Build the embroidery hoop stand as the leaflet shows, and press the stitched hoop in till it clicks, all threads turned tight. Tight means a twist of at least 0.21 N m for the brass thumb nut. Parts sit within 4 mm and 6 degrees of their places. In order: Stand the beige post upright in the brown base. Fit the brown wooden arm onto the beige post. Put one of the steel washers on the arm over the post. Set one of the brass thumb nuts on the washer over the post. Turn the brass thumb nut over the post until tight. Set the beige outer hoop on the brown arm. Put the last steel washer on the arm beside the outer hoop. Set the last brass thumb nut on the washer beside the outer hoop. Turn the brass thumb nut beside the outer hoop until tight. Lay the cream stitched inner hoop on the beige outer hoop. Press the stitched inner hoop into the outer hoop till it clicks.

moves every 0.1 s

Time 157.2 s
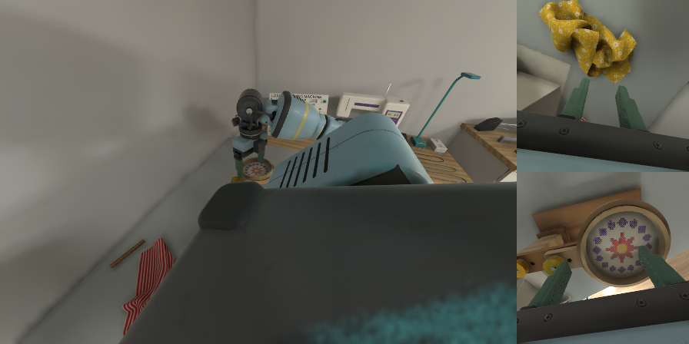C541 R496595365498600499565502576101e569562354 L406598190500600501402500518038e422528115 E430540

R514501516
R512503513
R507505509
R503508504
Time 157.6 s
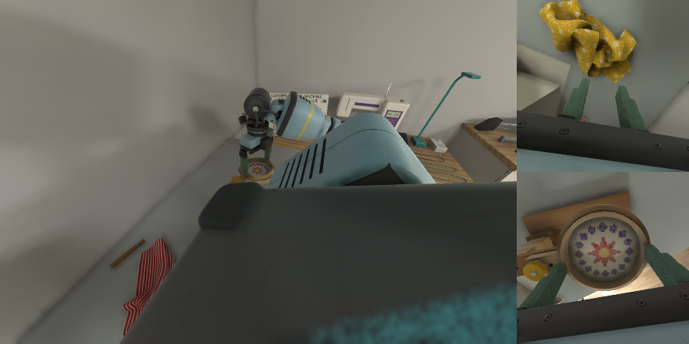C541 R500597370498600499565502576110e573564352 L406597190500600501402500518038e422528115 E430540

R500508501
R500508500
R500511500
R500514500
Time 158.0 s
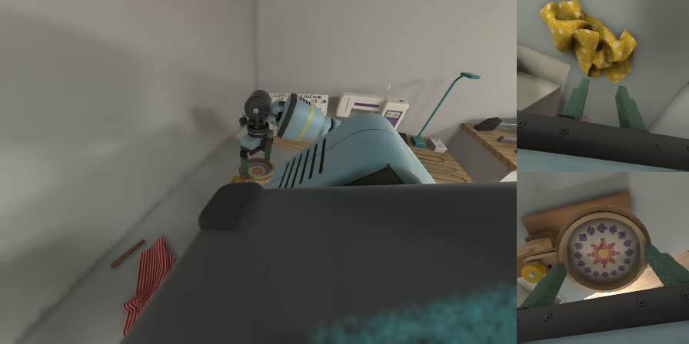C540 R500598370497600499565503576109e573564352 L406598190500600501402500518038e422528115 E430540

R499516499
R499519499
R499520499
hold
